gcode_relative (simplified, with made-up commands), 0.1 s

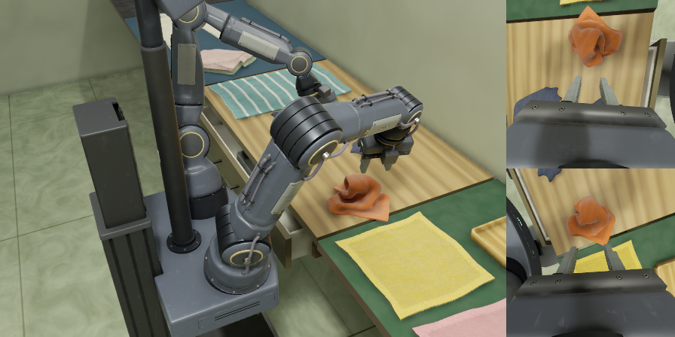R 435 -139 324, 10 36 -93, 97 -26 0, 50. L 425 70 293, 23 -36 -90, -97 2 -25, 34. Base. Camera -197 -929 1032, 30 75 -59, 92 -39 -4

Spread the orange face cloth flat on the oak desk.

T2 G91 G1 X-3.0 Y-2.7 Z-9.5 A1.2 B-4.5 C-5.5 S34.1
